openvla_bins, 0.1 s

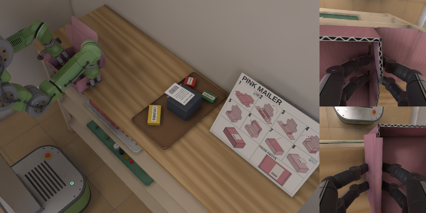R -336 -125 1618, -21 41 89, -68 -71 17, 15, tips 18 -13 144, 18 18 145, -18 18 146, -18 -13 144. L -494 -241 1722, 14 38 92, -73 -58 35, 10, tips 19 15 147, 18 -11 146, -18 -14 147, -18 14 147. Base. Camera 2110, 0 -60 -80

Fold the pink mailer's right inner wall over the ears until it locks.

127 129 130 119 137 122 1 128 129 127 128 128 128 128 128 128 128 129 127 128 128 128 128 128 128 49 128 128 128 128 128 128 128 128 128 128 128 128 128 128 128
